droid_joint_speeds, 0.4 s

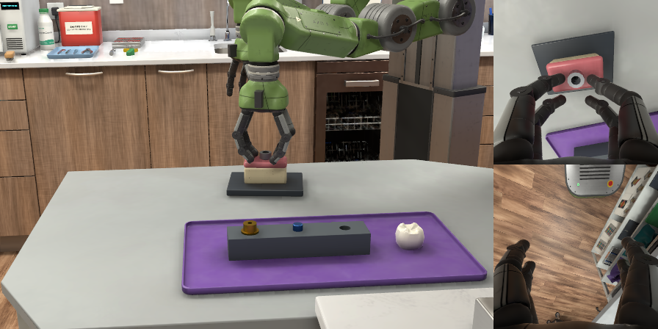R joints -9 -55 88 80 119 149 39, 357 -152 107, 0 0 -100, 0 100 0, 126, tips 18 -74 147, 18 74 147, -18 74 147, -18 -74 147. L joints 4 -12 82 32 45 -127 0, 522 229 78, 0 -1 -100, -75 66 0, 30, tips 18 23 147, 18 -23 147, -18 -23 147, -18 23 147. Torso joints 785. Base. Camera 1099 1287 449, -43 -85 -31, -89 46 -1

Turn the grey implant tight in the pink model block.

[0.00, 0.00, 0.00, 0.00, 0.00, 0.00, 0.00, 0.00, 0.000, 0.000, 0.000, 0.000, 0.000, 0.000, 0.000, 0.000, 0.000, 0.000, 0.000, 0.000, 0.02, -0.24, 0.43, -0.32, -0.12, 0.20, 2.06, 0.76, 0.000, 0.000, 0.000, 0.000, 0.000, 0.000, 0.000, 0.000, 0.000, 0.000, 0.000, 0.000, 0.000, 0.000, 0.000, 0.000]
